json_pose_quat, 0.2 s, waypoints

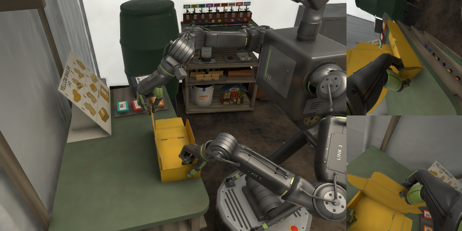R 581 34 1024, 4 0 -100, 100 -7 4, 0, tips 15 39 124, 25 51 126, 6 52 125, -11 43 56, -22 41 51. L 484 153 822, 50 4 -86, 3 100 7, 21, tips 15 -29 124, 24 -66 126, 6 -64 125, -10 -41 67, -22 -39 60. Base. Camera 639 728 1504, -15 -79 -59, -98 22 -3
{"right": {"position": [0.581, 0.034, 1.024], "rotation": [0.012, 0.732, 0.681, 0.017], "gripper": 0.000, "thumb": [0.015, 0.039, 0.124], "index": [0.025, 0.051, 0.126], "middle": [0.006, 0.052, 0.125], "ring": [-0.011, 0.043, 0.056], "little": [-0.022, 0.041, 0.051]}, "left": {"position": [0.484, 0.153, 0.822], "rotation": [0.260, 0.021, 0.965, 0.029], "gripper": 0.021, "thumb": [0.015, -0.029, 0.124], "index": [0.024, -0.066, 0.126], "middle": [0.006, -0.064, 0.125], "ring": [-0.010, -0.041, 0.067], "little": [-0.022, -0.039, 0.060]}, "base": [0.000, 0.000, 0.000]}

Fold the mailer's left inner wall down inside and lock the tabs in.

{"right": {"position": [0.581, 0.034, 1.022], "rotation": [0.012, 0.732, 0.681, 0.016], "thumb": [0.017, 0.057, 0.116], "index": [0.021, 0.041, 0.121], "middle": [0.006, 0.047, 0.122], "ring": [-0.010, 0.042, 0.057], "little": [-0.021, 0.041, 0.052]}, "left": {"position": [0.484, 0.154, 0.822], "rotation": [0.263, 0.021, 0.964, 0.030], "gripper": 0.014, "thumb": [0.015, -0.037, 0.124], "index": [0.024, -0.064, 0.125], "middle": [0.006, -0.065, 0.125], "little": [-0.021, -0.039, 0.060]}, "base": [0.000, -0.001, 0.000]}
